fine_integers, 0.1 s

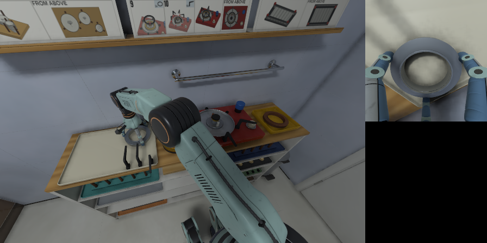R 581 241 22, 0 -1 -100, 98 19 0, 137, tips 0 -78 147, 66 38 147, -65 38 147. Base. Head -23 45. Camera 58 179 584, 65 -27 -71, -39 -92 0
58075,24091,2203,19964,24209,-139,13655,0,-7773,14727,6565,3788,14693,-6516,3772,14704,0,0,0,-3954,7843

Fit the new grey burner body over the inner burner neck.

58075,24092,2603,19958,24214,-125,12155,0,-5962,15076,4046,2326,15054,-4072,2301,15056,5,-2,-1,-3935,7838
